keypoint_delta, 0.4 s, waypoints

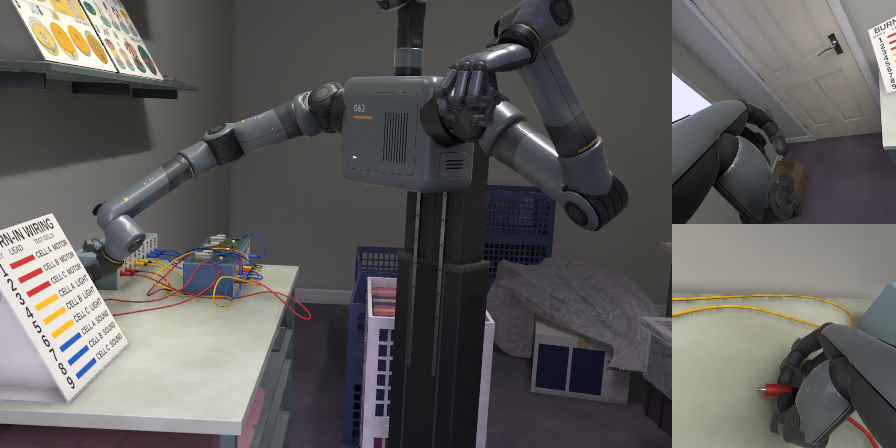R -600 489 1627, -16 95 -27, -76 6 64, 0, tips 17 34 106, 25 55 108, 6 44 67, -13 41 59. L 192 10 1060, -17 98 -11, 80 20 56, 10, tips 18 -28 107, 26 -65 109, 6 -44 75, -13 -40 67. Base. Camera 1307, 1 16 99, 100 -4 0

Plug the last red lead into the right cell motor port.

R500494501500501500500501500t502512495i499489494m500501497r500501497 L499500500504500503497498497t500500499i500499500m500500500r500499500 B500500500
